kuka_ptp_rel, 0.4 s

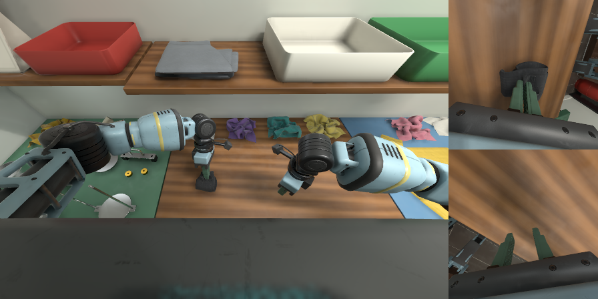R joints 79 53 -79 129 67 -90 24, 353 -209 865, 0 1 -100, 77 -64 0, 36. L joints 92 18 -96 80 96 -87 -37, 421 71 816, -41 0 -91, -90 16 40, 4. Torso joints 456. Base. Head 0 54. Camera 156 0 1362, 58 0 -81, 0 -100 0

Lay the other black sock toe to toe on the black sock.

L: PTP_REL {A1 0.23, A2 0.14, A3 0.00, A4 0.57, A5 -0.52, A6 0.30, A7 0.44}
L: GRIP(15.7)
